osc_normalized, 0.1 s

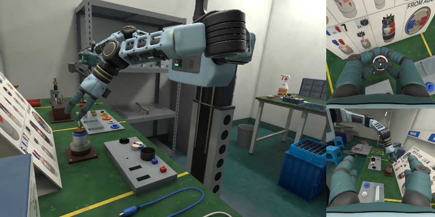R 449 -240 288, 2 100 -7, 98 -1 20, 112, tips 19 -66 131, 19 66 131, -19 66 131, -19 -66 131. L 595 62 144, 55 -21 -81, -35 -94 0, 0, tips 19 7 130, 19 -7 130, -19 -9 131, -19 9 131. Base. Camera 680 663 323, -55 -79 -26, -83 55 6

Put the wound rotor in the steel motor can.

[0.000, 0.000, 0.000, 0.000, 0.000, 0.000, -1.00, 0.000, 0.000, 0.000, 0.000, 0.000, 0.000, 0.000, 0.000, 0.000, 0.000, 0.000, 0.000, 0.001, 0.001, -0.022, 0.000, 0.000, 0.000, 0.99, 0.000, 0.000, 0.000, 0.000, 0.000, 0.000, 0.000, 0.000, 0.000, 0.000, 0.000, 0.000, 0.000, 0.000, 0.000]
